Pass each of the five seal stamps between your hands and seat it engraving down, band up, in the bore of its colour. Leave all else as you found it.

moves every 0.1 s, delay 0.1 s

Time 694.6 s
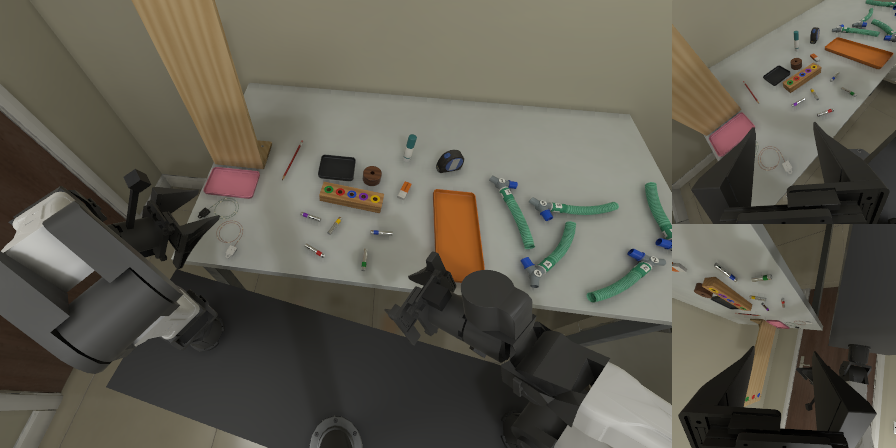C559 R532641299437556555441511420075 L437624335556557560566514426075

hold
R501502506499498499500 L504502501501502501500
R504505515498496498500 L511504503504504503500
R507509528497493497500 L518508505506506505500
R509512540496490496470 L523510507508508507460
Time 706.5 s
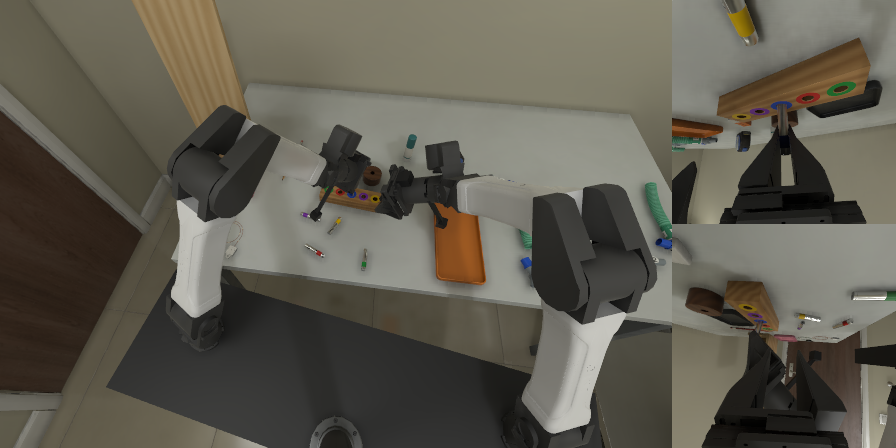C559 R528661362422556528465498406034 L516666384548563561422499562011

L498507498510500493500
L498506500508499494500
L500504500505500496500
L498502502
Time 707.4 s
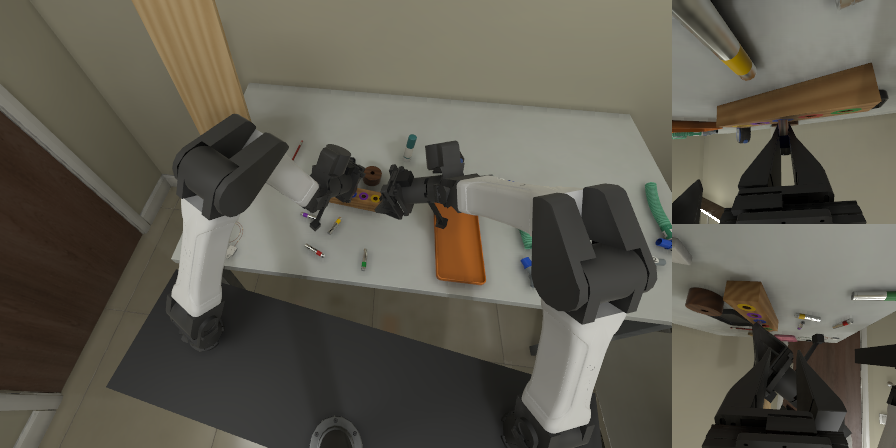C559 R528661362422556528465498406034 L516669383553551568422498562011

hold
hold
L499501500
L496494495
L491485489499500500500
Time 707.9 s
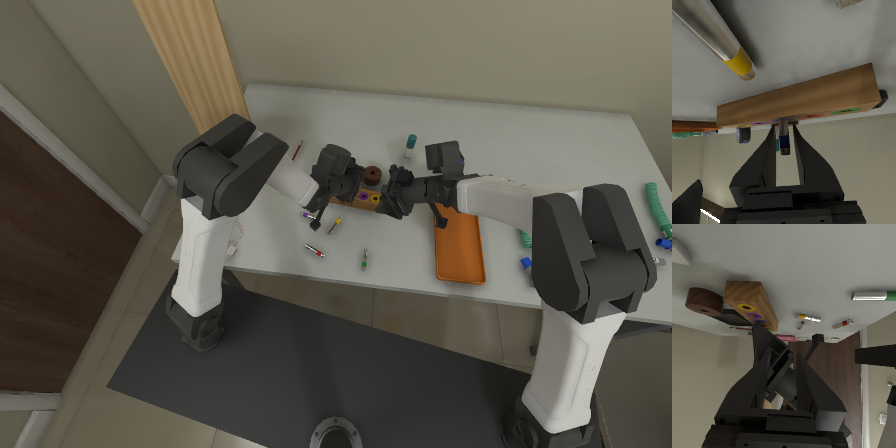C559 R528661362422556528465498406034 L515668382553551568422498562023

L481477489496498497500
R497503499499500499500 L475473493492496493500
R487506500498500497500 L471479501488494491500
R474508501498500496500 L472488507485494490509
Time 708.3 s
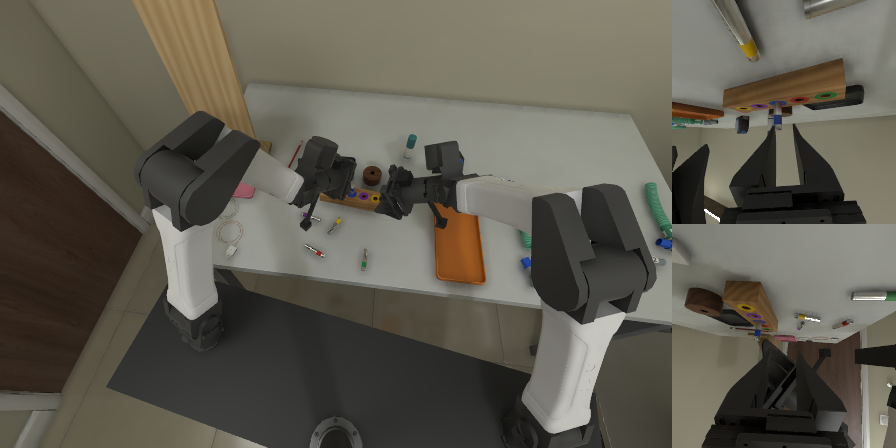C559 R527661362423557528465498406034 L506660380553554565419510558023

R458511502497500494500 L473495510483494489500
R447512503497499492500 L474495512484494489500
R442514503496499491500 L475492513485493488500
R445516500496499491500 L476492513485493488500
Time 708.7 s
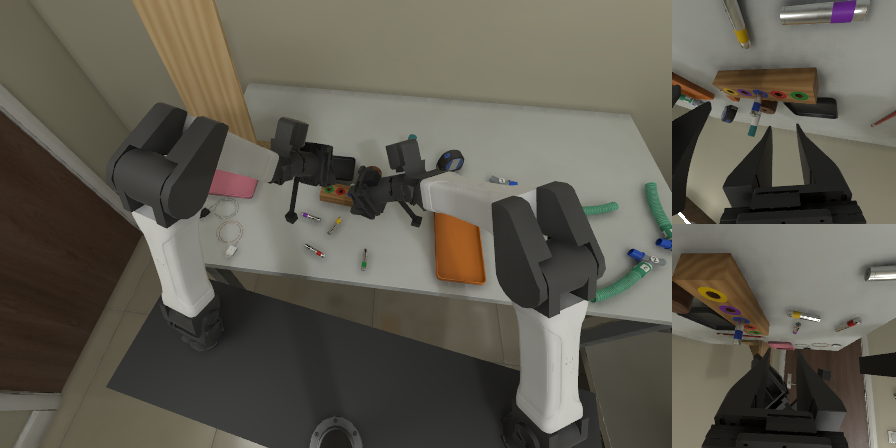C559 R508665363428565525466498406034 L496658384557559557418534547032

R454518499496500492500 L477494513484493489500
R463519500497500494500 L477497512484494490500
R475518500498499496500 L480498510486495491500
R486516500 L485500508489496493500
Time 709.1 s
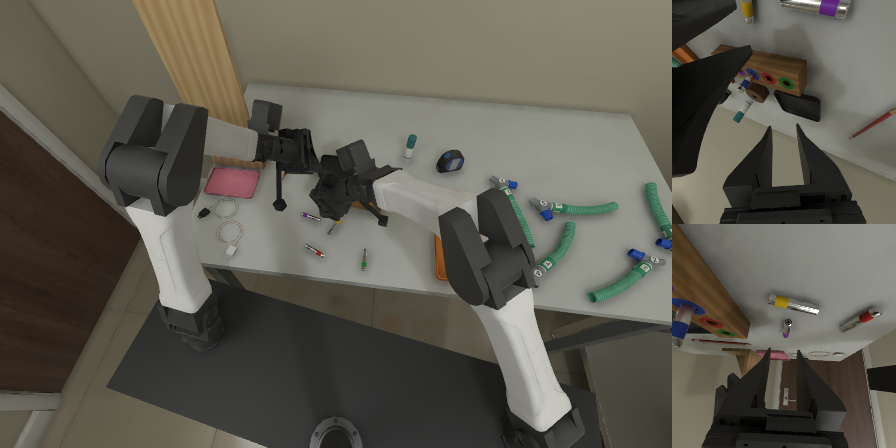C559 R493671364434572523466498406034 L487656389561561550421553531032

R494510500 L491500505494497496500
L496500503
hold
hold
R498508503 L497499498496498497500
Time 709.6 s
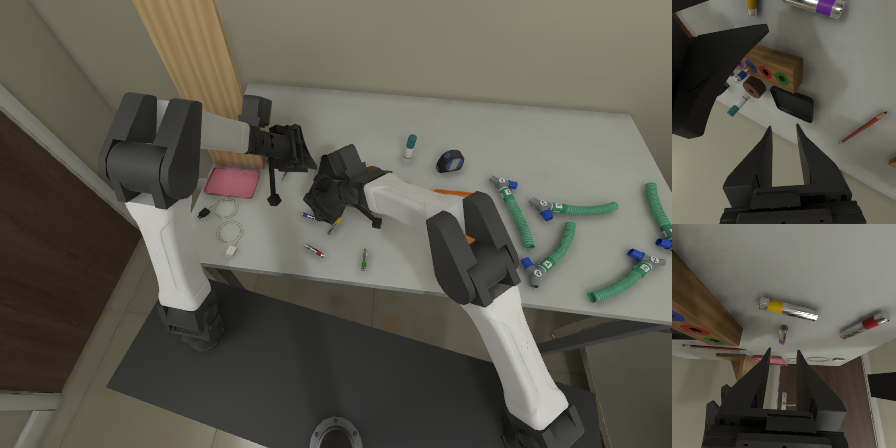C559 R491674364434572522466498406034 L485656390562562549422557527032

R495515505 L494498495492497495500
R496518506 L491495493489496493500
R496516504 L490493492488495491500
R495513504 L489491491488494490500
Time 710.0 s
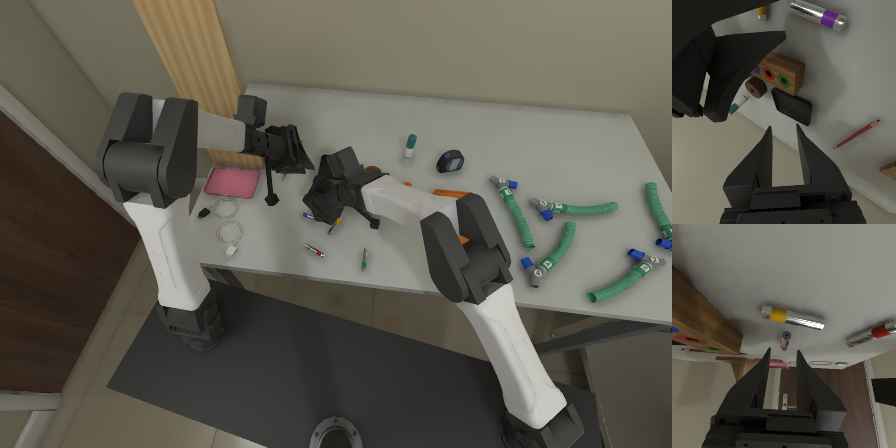C559 R490678365434572522466497406034 L482655388564562544426565517032

R495511504 L489490491489494491500
R496508503 L491491493490496492500
R497506501 L493493495492497494500
R498504501 L496495497496498496500
